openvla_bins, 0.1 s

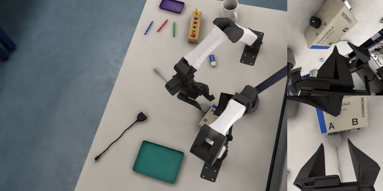R 274 37 1701, 38 59 71, -61 74 -29, 60. L 316 80 1663, -35 -8 93, -92 -18 -36, 0. Camera 1658, -14 -41 -90

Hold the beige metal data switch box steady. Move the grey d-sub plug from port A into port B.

129 130 131 128 130 129 204 128 128 128 128 128 128 0
